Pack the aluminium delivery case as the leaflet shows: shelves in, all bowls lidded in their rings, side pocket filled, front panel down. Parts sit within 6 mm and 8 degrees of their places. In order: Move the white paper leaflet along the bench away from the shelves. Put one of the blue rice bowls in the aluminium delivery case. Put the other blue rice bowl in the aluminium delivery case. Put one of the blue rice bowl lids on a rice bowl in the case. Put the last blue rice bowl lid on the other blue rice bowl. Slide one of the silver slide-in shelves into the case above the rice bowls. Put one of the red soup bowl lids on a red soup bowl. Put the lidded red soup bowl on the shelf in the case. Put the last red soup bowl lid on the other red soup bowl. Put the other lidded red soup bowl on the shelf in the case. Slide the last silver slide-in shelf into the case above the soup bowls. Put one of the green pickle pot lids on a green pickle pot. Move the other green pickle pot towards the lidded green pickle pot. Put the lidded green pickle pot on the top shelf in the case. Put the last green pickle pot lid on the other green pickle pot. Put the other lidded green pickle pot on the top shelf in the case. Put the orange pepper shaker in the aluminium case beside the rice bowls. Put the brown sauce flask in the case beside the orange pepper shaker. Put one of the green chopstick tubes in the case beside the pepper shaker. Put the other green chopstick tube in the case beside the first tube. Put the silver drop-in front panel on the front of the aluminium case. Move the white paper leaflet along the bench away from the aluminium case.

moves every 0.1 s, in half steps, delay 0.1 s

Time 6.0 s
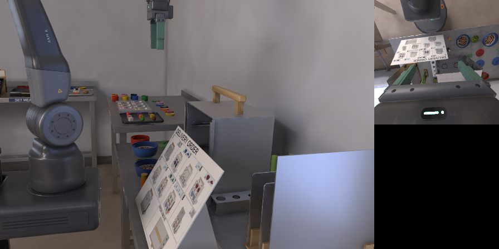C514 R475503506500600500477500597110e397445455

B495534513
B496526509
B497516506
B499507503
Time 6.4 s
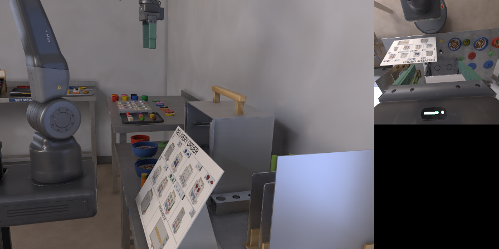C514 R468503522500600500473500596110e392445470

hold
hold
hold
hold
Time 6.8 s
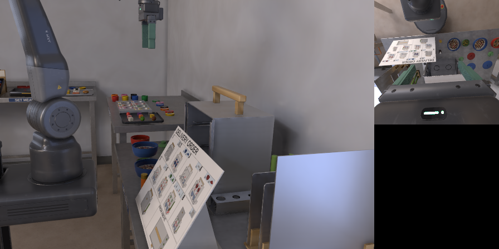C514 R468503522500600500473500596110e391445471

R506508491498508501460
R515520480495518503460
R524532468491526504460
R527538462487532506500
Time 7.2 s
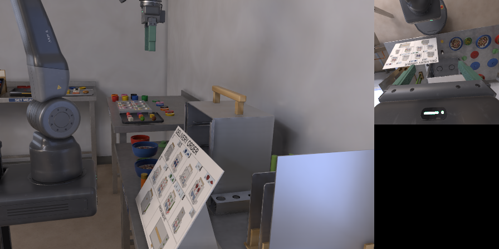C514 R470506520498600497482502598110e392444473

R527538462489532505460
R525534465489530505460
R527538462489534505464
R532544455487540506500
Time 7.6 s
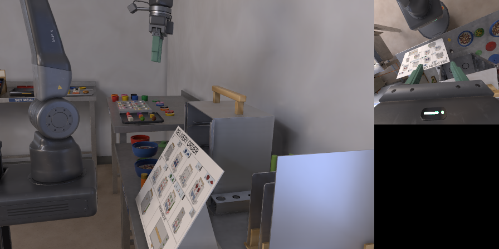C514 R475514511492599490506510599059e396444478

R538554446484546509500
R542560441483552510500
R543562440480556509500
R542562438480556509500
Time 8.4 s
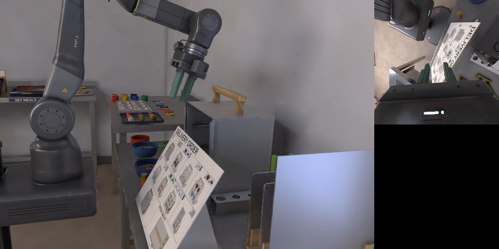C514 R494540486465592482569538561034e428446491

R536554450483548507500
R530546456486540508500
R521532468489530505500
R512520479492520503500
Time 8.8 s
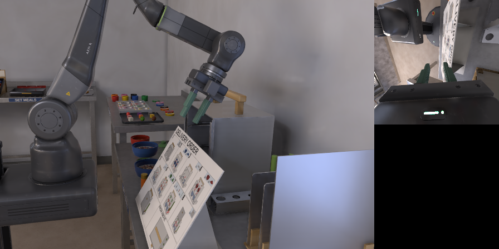C514 R501551476453587486582549529034e447453490

R503508490
hold
R498500501
R498500501500500500500
hold
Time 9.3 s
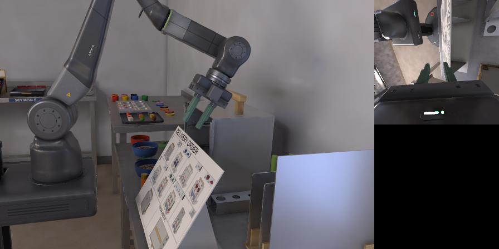C514 R503553474452587487583550523034e452455489

hold
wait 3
R496496501
hold
hold
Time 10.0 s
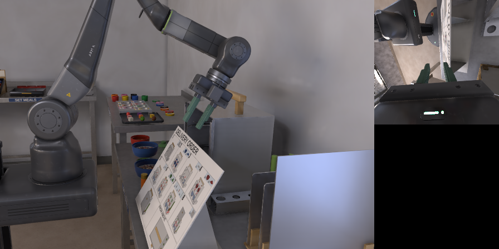C514 R503553474452587487583550523034e452455489

hold
R507514503
R515530504
R521542505
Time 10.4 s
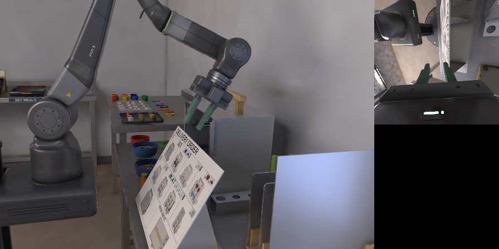C514 R504555475452586487583550523034e453455489

R518546505
R506550501
R492550499
R483542497
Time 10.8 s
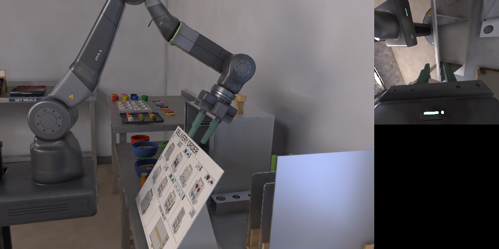C514 R507566475451586487583550523034e460459490

R482534495
R485526496
R489518498
R493508500
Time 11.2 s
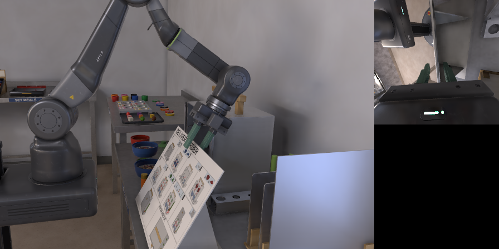C514 R504573474452586487583550523034e463461490

R496502501
hold
hold
R499498498500500500466
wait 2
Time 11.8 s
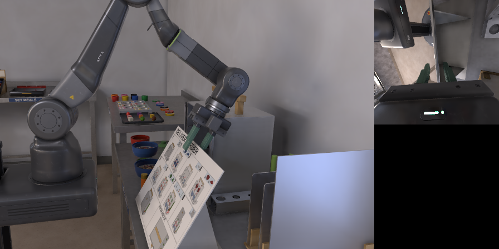C514 R503574474452587487583550523034e463461490

hold
hold
hold
hold
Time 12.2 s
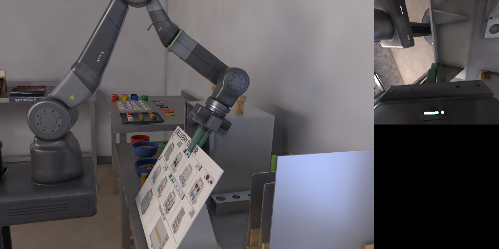C514 R503574474452586487583550523002e463461490

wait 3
R498482501
R499466498
R503464480500498500500
R512474462500496500500
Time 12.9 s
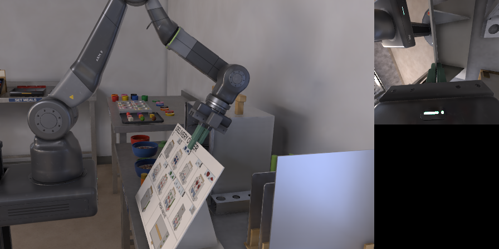C514 R503570474452587487583550523002e461460490

R519486450500496500500
R518494446498494501500
R517496444498494501500
R518496446500494500500
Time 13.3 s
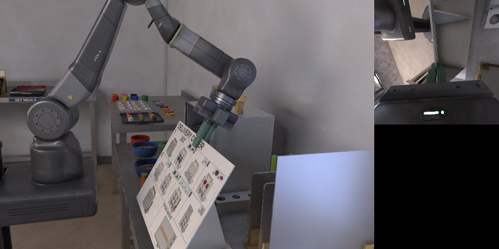C514 R507567464453587485583550526002e462460486

R517496444500494500500
R518496446498494501500
R518496446498494501500
R520494442500494500500
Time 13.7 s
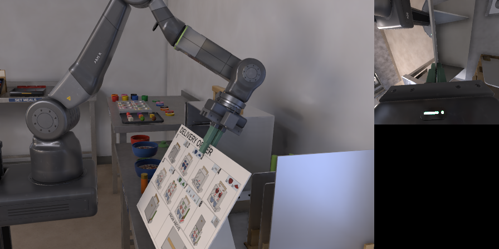C514 R511567452453587483581550530002e466463481

R522494433500492500500
R524496427498492501500
R525504428498492501500
R521514439500494500500
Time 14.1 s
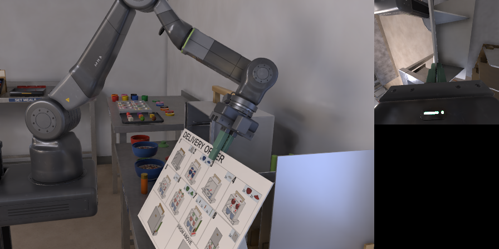C514 R517566437455587480580550535002e470466475

R510520466500496500500
R501522492
R497520502
R497516502
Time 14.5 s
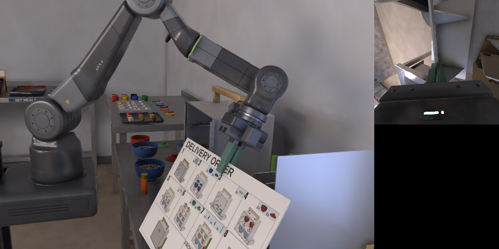C514 R520571429455587479579549537002e474470470

R498508501
hold
R497498502
hold
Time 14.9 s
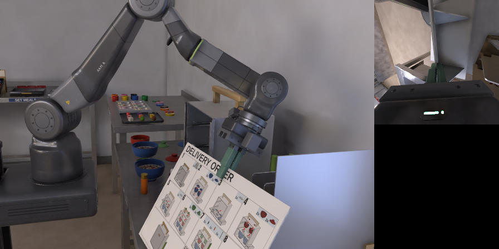C514 R520574429455587479578550537002e475471470

R497500502500500500527
hold
hold
hold
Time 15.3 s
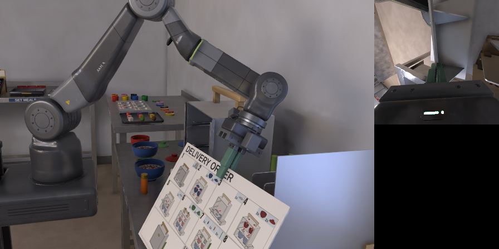C514 R520574429455587478578550537002e476472470

hold
hold
hold
hold
E492501
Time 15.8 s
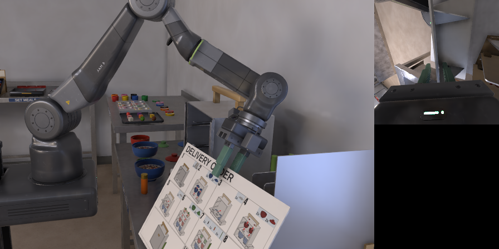C514 R520574429455587479578550537029e476472470

E468505
E436511
E407515
E394518
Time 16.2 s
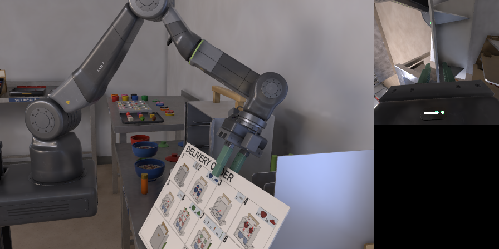C514 R520574429455587479578550537029e476472470

R497498500 E401516
E427512
hold
hold
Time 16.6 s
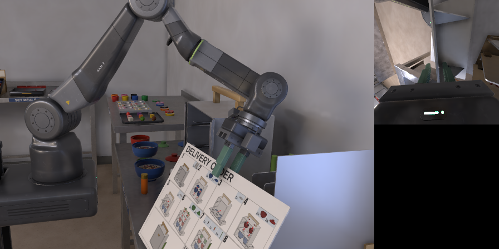C514 R520574429455587479578550537029e475472470

hold
hold
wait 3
R506482507500500500503
R514466509
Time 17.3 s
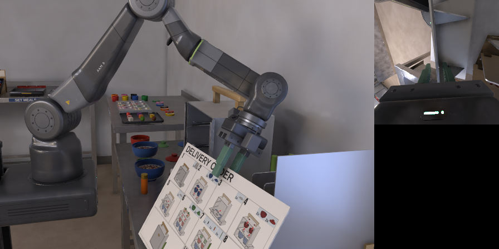C514 R520574429455587479578550537029e475472470

R518456515
R515454523501496503500
R501462549503484508500
R484472577508470514500
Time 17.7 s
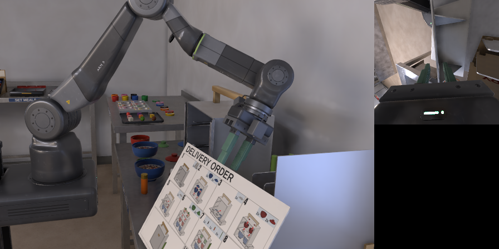C514 R524566432454586478577550538032e475470472

R471480594510462519500
R463486597512458519500
R459490598514454520500
R459488598512452519500
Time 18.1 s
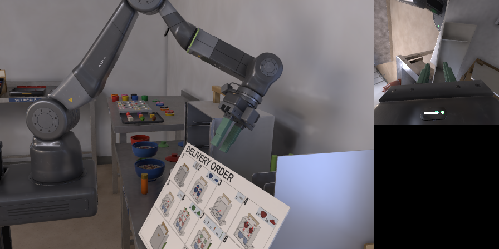C514 R519561450451582471557555560032e470466483

R461490598513452518500
R461492598513450518500
R459494596513448518500
R459498596513448518500
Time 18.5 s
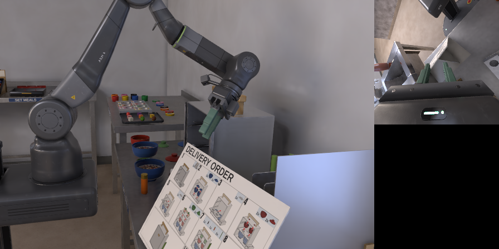C514 R510559472452578460523555581032e462461495

R459502596513446518500
R460508594513444518500
R460512594512444519500
R460516594512444519500
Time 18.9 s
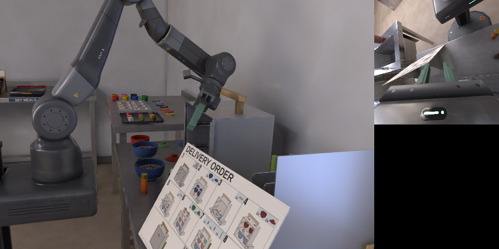C514 R502560493461576449480547586032e454458507

R459522591510444519500
R458526589509446521500
R460530590507446522500
R460534590507446522500
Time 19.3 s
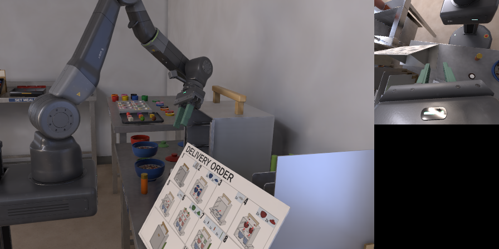C514 R493565513473575440439535571032e447459519

R460538588505448521500
R461540586505450521500
R464544585503454520500
R466548583500456522500
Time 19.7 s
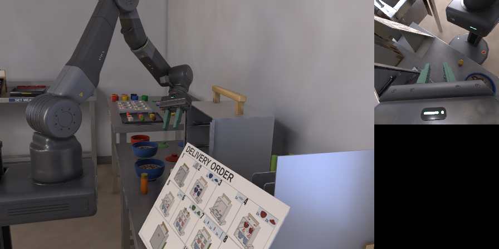C514 R485573533487574434411521541032e442463533

R470552585500458522500
R474556584500460522500
R481560583499464519500
R489564579497468518500
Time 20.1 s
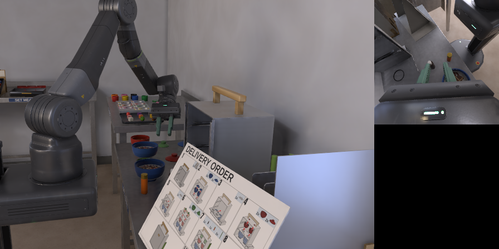C514 R478584552497572431401505510032e439472549

R497564576497472518500
R502562567498476516500
R504548551498484512500
R504534534499490508500
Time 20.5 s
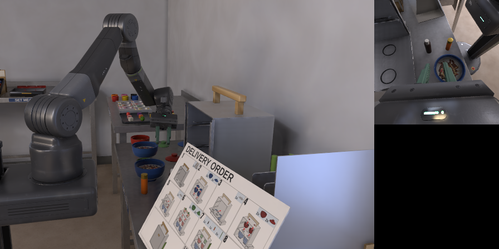C514 R478599569502570429401492488032e439487563

R503516516
hold
hold
hold
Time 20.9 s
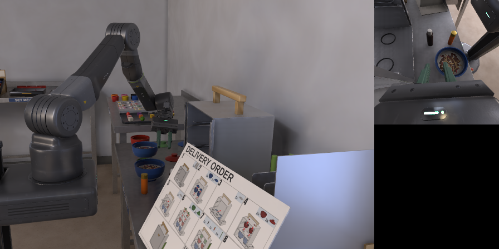C514 R478603574503570429402488484032e439493567

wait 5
R500498496
hold
hold
hold
R502510484
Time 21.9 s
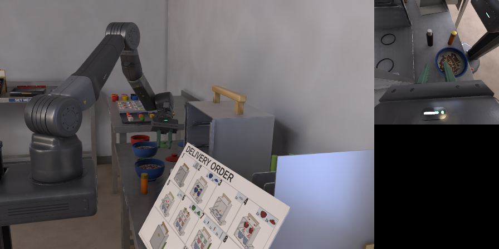C514 R478603574503570429402488484032e439493567

R503522469
R504530461
R503532458
R502538460
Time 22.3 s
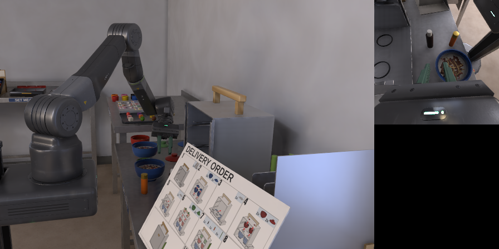C514 R479608568503570429402488484032e441494567

R501542468
R498540482
R496536494
R494528498
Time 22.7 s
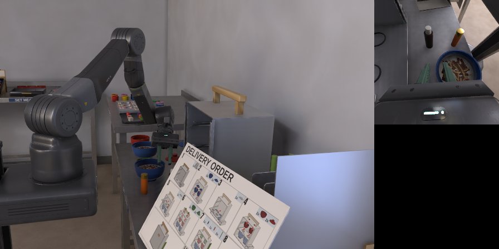C514 R479617562503570429402488484032e444498568

R495522496
R497510497
hold
hold
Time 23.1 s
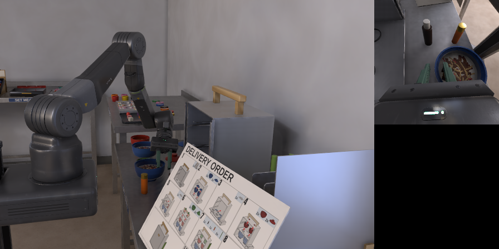C514 R479621562503570429402488484032e444501570

R500498500500500500467
hold
R499500497
hold
hold
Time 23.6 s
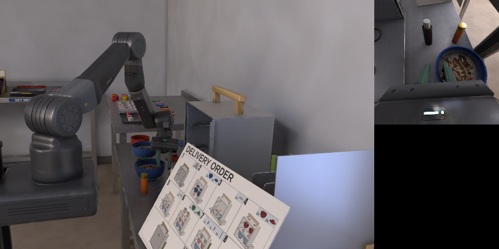C514 R479622562503570429402488484024e444501570

hold
hold
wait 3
R499480497502498501500
R501458496502496501500
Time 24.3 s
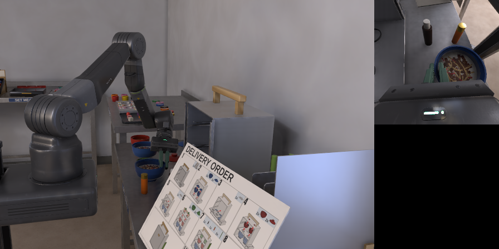C514 R479621562503570428402488484011e444501570

R505436491500486500500
R511424487500476500500
R513430483499474502500
R512446479499474502500
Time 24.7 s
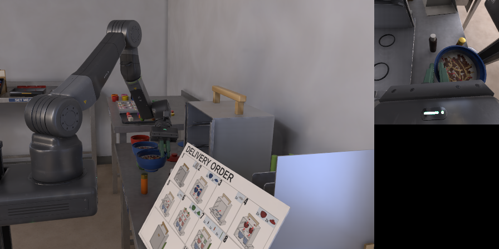C514 R481608561513571430405489471011e441491565

R513458477498474499500
R514460475500474500500
R515466471499474502500
R516470468499474502500
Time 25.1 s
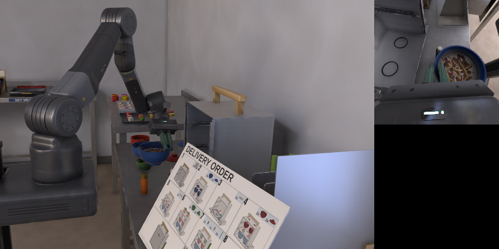C514 R484599556526571434412489453011e437481558

R516474468497474501500
R517476466497474501500
R519480467500472500500
R521482467500472500500
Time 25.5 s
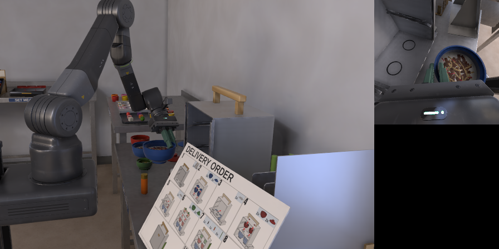C514 R489594549539570440424488436011e436474552

R520486469499474502500
R521488472497474501500
R521490474498474499500
R522494476500474500500
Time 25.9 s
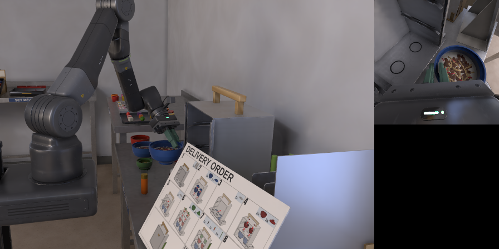C514 R494592543551570450439488422011e438469545

R520496480499474502500
R522498483497476501500
R521500484497476501500
R521502489500474500500
